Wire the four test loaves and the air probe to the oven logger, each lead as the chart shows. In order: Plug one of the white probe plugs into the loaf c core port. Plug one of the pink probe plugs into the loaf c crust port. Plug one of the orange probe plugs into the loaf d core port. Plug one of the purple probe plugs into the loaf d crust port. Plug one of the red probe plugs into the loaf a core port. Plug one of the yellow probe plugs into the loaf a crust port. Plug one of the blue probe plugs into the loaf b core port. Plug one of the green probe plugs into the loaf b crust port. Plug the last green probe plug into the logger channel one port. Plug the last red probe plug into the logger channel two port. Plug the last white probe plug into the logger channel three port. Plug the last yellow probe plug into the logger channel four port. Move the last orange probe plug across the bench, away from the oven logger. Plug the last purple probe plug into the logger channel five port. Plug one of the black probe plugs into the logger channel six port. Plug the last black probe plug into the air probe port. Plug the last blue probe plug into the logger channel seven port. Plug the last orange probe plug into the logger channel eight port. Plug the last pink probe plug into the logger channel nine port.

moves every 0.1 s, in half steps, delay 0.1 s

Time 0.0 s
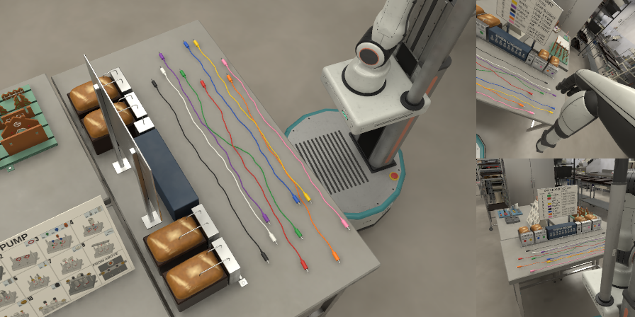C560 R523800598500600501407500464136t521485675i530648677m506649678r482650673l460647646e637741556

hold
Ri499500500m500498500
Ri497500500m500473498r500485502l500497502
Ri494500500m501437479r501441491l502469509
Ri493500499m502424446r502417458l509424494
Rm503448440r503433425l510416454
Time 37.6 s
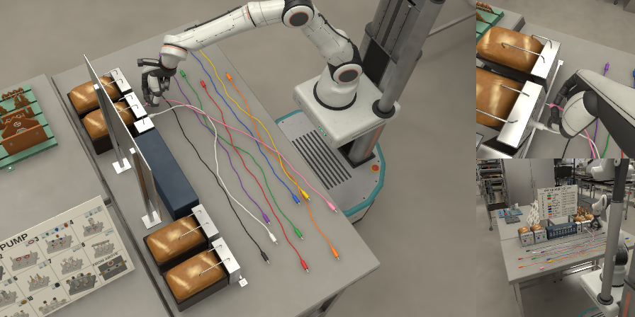C560 R430883529488584447456543579000t526554655i526580656m509564589r486561579l469560572e554781550

R492496496t500508497i501493497m500500499
R494498496t500507497i501494497
R494498496
R494498496
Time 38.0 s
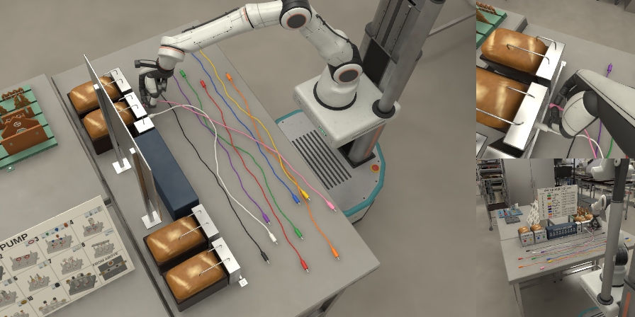C560 R428883528487584447455543579000t525554655i526581656m509564588r486561579l469560572e553782550

R494498494i501493496m500500501
R492498494t501509495i501491495
Rt502511495i502490495
Rt502512494i502488494
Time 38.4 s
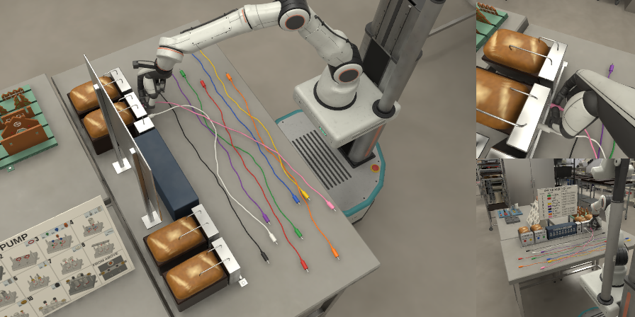C560 R427883528487584447455543579000t524554654i526581656m509564589r486561579l469560572e551783549

Rt503514493i503487493
Rt503515492i503485492
Rt502511494i502489494
R502498500t500504498i500496498
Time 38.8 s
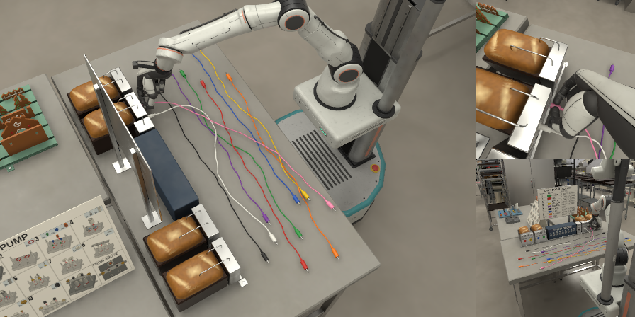C560 R427883528487584447455543578000t524554654i526580656m509564589r486561579l469560572e552783549

R504498502t500499500i500501500
R512500506498504502500i500502500
R520502510496506506500t500498500i500502500
R524506512496508508500t500498500i500502500
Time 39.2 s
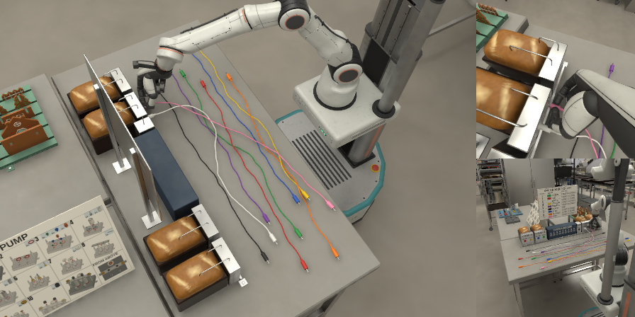C560 R428883528485583446456543579000t525553655i526582656m509564589r486561579l469560572e554781550

R522508510496508506500t499494500i499505500m500499502r500499502l500499502
R514504506498506504500t499494500m500499508
Rt500495500i500502500m500499508r500497508l501497507
Rt501499500m500500509r500498506l502496506
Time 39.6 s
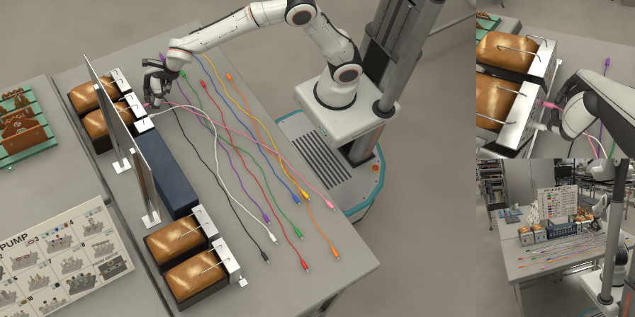C560 R431884530479581445458543580008t524546655i525587656m509563596r486559583l469558575e557778551

Rm500500504r500496506l501498507
Rt500501500m500500503r500498505l500500504
Rm500500503l500501504
Rt500503500i500498500m500499505r500501505l501500503
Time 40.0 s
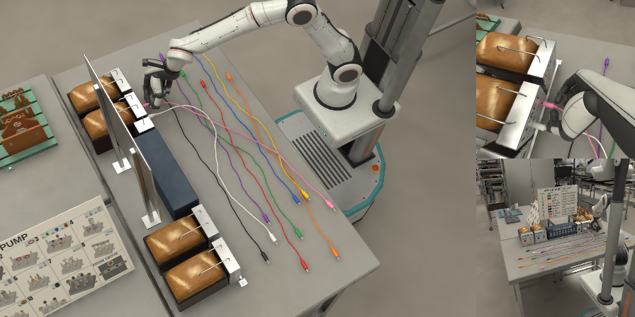C560 R431885530479581445458543580007t524546655i526587656m509563601r486556590l469556582e557779551

Rt500505500i500496500r500501503
Ri500495500
Rt500503500i500495500
Rt500503500i501495500
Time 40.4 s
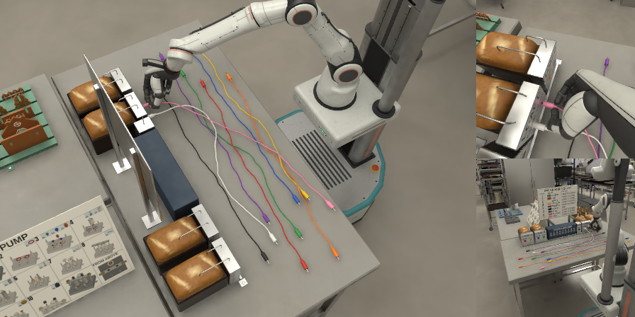C560 R431885530479581445458543580000t524551655i526583656m509562605r486557594l470556585e557779551

Rt500503500i501495500
Rt500499500i501495500
Rt500501499i500498499
Rt501503498i500498498m500500497r500501497l500500498
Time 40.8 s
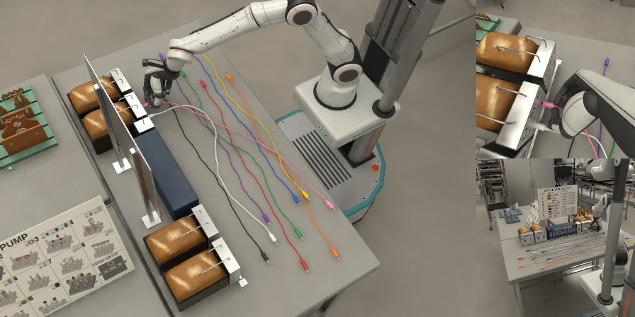C560 R431885530479581445458543580000t524551655i527578657m509562605r486557594l470556585e557779551

R500498498t501506498i500497498m500500496l500500496
R496496496m500500496r500500496
R494496494t501504499m500500497r500501497l500500497
R492496494t501503499
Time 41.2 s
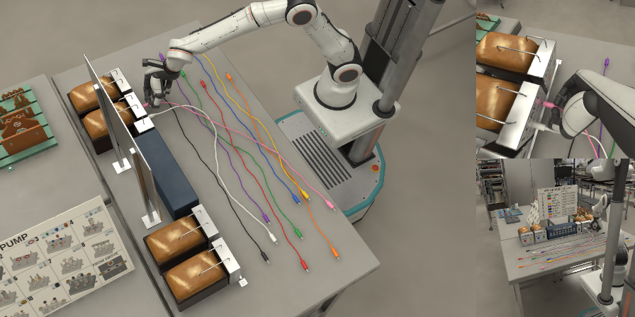C560 R431885530479581445458543580000t523554654i526578656m509562600r486557589l470556580e557779550

R490496492
R488496490
R486496488
R484494488
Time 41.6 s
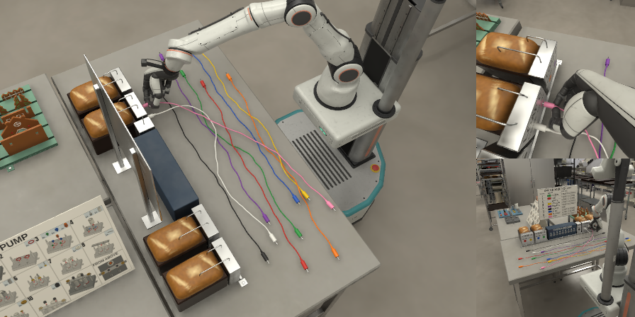C560 R430885529479581445459543580000t522554654i526579656m509562600r486558588l469556580e556780550

R490494492
R500498498
R506498500
R506498500
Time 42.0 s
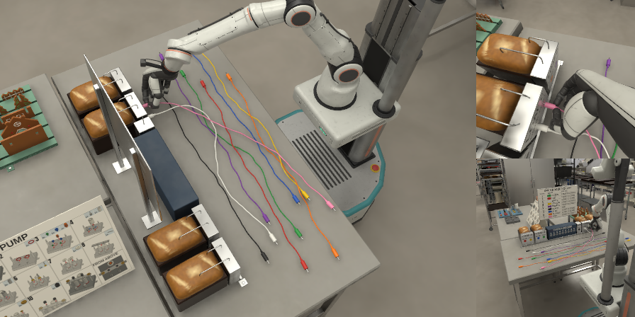C560 R430884529479581445458543580000t520552654i526579656m509562600r486558588l469556580e556779550

R506500500
hold
R502498500
hold
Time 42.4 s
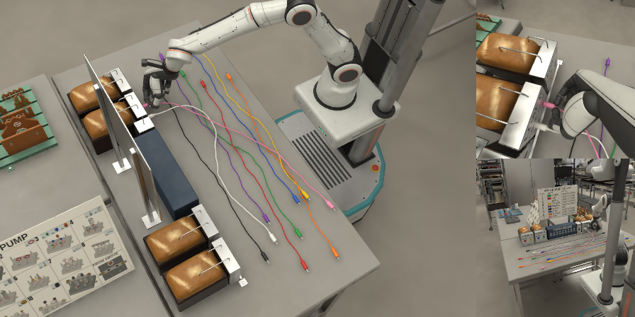C560 R430884529479581445458543580000t523553654i526578656m509562600r486558588l469556580e557779550

hold
R496498496
R492498494
R492498492
